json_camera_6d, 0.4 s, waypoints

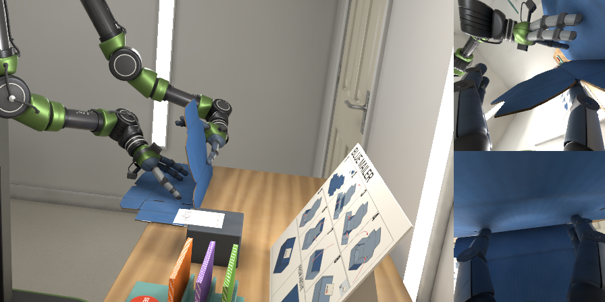R -134 93 1409, 73 64 23, -1 -33 94, 126, tips 0 -74 146, 12 73 147, -12 72 147. L -92 -30 1488, -47 18 -87, 57 81 -14, 126, tips 0 74 146, 12 -75 146, -12 -75 146. Base. Camera 503, 9 -96 -27
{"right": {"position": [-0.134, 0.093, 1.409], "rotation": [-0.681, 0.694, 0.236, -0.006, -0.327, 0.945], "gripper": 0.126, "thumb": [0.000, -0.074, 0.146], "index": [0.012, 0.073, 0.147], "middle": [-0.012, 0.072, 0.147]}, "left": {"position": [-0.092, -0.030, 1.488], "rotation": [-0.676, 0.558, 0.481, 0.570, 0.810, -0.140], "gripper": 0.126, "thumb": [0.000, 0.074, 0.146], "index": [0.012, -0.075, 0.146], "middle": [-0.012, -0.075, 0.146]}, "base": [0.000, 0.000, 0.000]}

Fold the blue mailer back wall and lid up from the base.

{"right": {"position": [-0.136, 0.099, 1.410], "rotation": [-0.688, 0.686, 0.239, -0.005, -0.334, 0.943], "gripper": 0.114, "thumb": [0.000, -0.069, 0.148], "index": [0.012, 0.070, 0.148], "middle": [-0.012, 0.072, 0.147]}, "left": {"position": [-0.124, -0.021, 1.489], "rotation": [-0.699, 0.458, 0.549, 0.503, 0.861, -0.077], "gripper": 0.126, "thumb": [0.000, 0.074, 0.146], "index": [0.012, -0.075, 0.146], "middle": [-0.012, -0.075, 0.146]}, "base": [0.000, 0.000, 0.000]}
